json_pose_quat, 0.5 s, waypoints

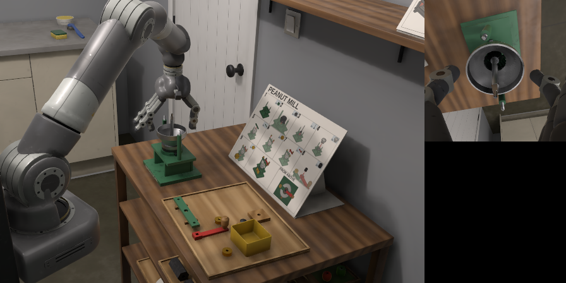R 652 215 178, -1 2 -100, -81 58 2, 111, tips 0 -68 176, 30 115 165, 0 67 179, -30 115 165. Camera -350 -863 855, 67 60 -45, 68 -73 4
{"arm": {"position": [0.652, 0.215, 0.178], "rotation": [0.001, -0.457, 0.889, 0.010], "gripper": 0.111, "thumb": [0.000, -0.068, 0.176], "index": [0.030, 0.115, 0.165], "middle": [0.000, 0.067, 0.179], "ring": [-0.030, 0.115, 0.165]}}

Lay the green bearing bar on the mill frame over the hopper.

{"arm": {"position": [0.604, 0.144, 0.174], "rotation": [-0.002, -0.462, 0.887, 0.003], "gripper": 0.085, "thumb": [0.000, -0.057, 0.176], "index": [0.030, 0.124, 0.157], "middle": [0.000, 0.050, 0.179], "ring": [-0.030, 0.124, 0.157]}}
